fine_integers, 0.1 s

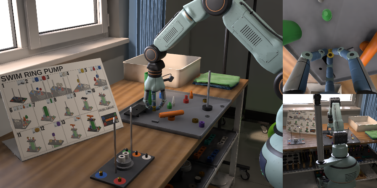R 498 -173 36, 4 -9 -99, -37 93 -10, 14, tips 0 -14 146, 14 8 146, -13 7 146. Base. Camera 119 1156 565, 30 -90 -32, -95 -31 0
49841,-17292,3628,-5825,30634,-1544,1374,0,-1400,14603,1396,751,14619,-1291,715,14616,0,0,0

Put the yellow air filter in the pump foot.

49652,-15656,6901,-5206,30769,-1548,46,0,-432,14133,67,17,13899,24,-1,13856,-1,-4,-1
